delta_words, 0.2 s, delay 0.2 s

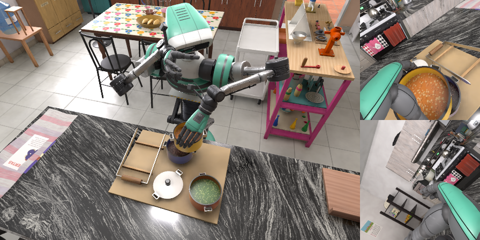R 17 445 713, 81 -12 -58, -58 -2 -81, 96, tips 15 -12 123, 21 106 124, 4 106 125, -13 107 122, -28 104 102. L 12 751 642, -23 96 15, 55 0 83, 96, tips 18 26 117, 22 -117 117, 4 -116 121, -13 -112 119, -28 -107 100. Base. Camera 922, -2 72 69, 100 3 0

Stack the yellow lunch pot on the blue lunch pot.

R away 1 tipaway 0 L left 34 down 7 away 9 cw 18t494481506i498525507m502521503r502513504l500500500 B500500500
